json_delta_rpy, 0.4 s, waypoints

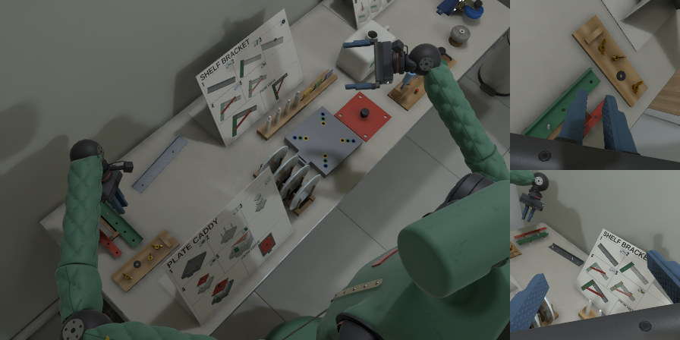R 575 -484 447, 72 63 -29, 69 -64 35, 110. L 799 199 161, -51 0 -86, -54 78 31, 18. Base. Camera 202 462 1649, 24 -38 -89, -72 -69 10

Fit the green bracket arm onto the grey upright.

{"right": {"position": {"x": -0.3, "y": 0.4, "z": 0.0}}, "left": {"position": {"x": 0.1, "y": -0.3, "z": -0.5}, "rotation": {"roll": -18.1, "pitch": -5.2, "yaw": -32.0}}, "base": {"forward": 0.0, "left": 0.1, "turn_left": 0.0}}
